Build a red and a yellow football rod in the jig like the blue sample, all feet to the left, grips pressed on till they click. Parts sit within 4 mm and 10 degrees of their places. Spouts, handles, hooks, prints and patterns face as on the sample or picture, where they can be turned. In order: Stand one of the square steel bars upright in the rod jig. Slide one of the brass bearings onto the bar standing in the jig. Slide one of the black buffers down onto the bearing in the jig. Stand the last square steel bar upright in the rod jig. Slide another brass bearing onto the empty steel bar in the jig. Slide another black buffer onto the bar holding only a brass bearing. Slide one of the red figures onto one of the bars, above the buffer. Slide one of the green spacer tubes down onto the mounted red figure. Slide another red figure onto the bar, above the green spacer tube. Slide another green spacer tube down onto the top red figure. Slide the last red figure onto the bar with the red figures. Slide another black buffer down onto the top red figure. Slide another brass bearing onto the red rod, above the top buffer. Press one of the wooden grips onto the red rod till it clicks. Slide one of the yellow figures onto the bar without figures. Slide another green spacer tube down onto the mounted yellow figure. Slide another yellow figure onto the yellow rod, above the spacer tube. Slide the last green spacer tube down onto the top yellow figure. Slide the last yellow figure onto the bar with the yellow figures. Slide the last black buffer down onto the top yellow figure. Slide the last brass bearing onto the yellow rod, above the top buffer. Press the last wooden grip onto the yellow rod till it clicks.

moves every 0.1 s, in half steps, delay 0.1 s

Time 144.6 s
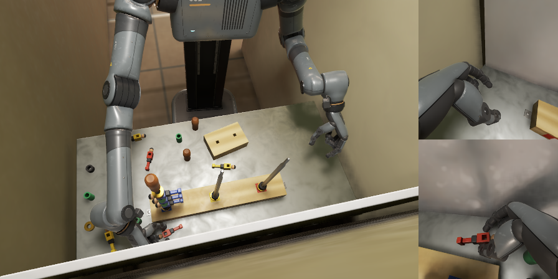C565 R472732265562573528512527404014t517525624i525566625m506544575r487540567e445660358 L607702334461582459417487555032t517487623i527420625m506456575r487460566e593690452

R500502500t500505500i500494500
Rt500505500i500494500
Rt500501499i500498499
Rt501507498i500493497m500500499r500500499
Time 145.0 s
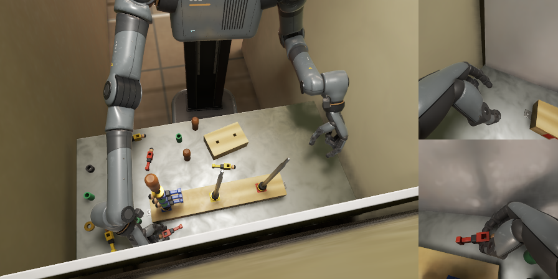C565 R473733265562573528512527404007t517529624i525561626m506544575r487540567e446659357 L607702334461582459417487555032t517487623i527420625m506456575r487460566e593690452

R500500500t501513496i499488495m500500497r500500497
R500494500t502517495i499485494
R500488500i499486495m500500497r500500497
R499476502t503515496m500500497r500500497
